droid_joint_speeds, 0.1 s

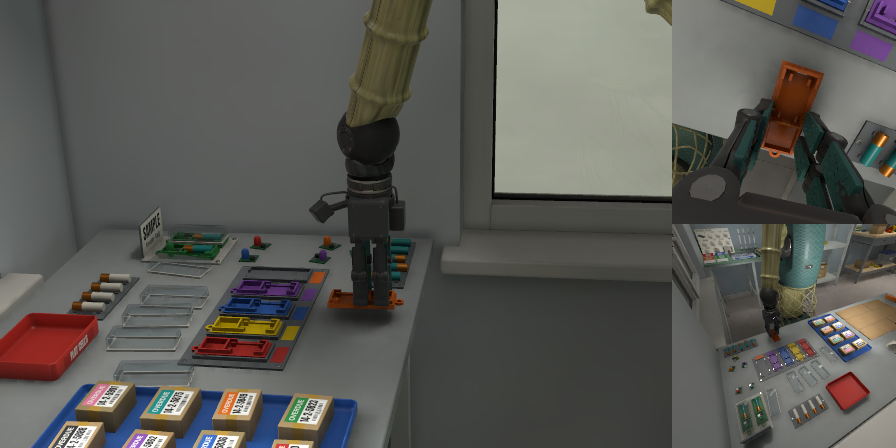R joints 138 7 -16 117 16 -22 136, 628 -393 50, 0 0 -100, 22 -98 0, 35. Torso joints 510. Base. Camera 188 883 655, 34 -87 -35, -94 -35 -4

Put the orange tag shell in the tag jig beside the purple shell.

[0.06, 0.16, 0.08, -0.18, -0.54, -0.16, -0.62, 0.80, 0.000, 0.000, 0.000, 0.00]
